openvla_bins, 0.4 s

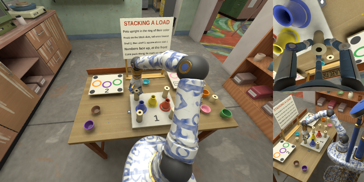R 2 5 801, 0 65 76, -58 -62 53, 38, tips 0 -26 147, 23 13 147, -23 15 147. Base. Head -6 49. Camera 737, 0 -66 -75

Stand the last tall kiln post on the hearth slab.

111 115 105 128 128 128 99 128 118 128 136 133 128 120 132 128 128 128 128 128 128
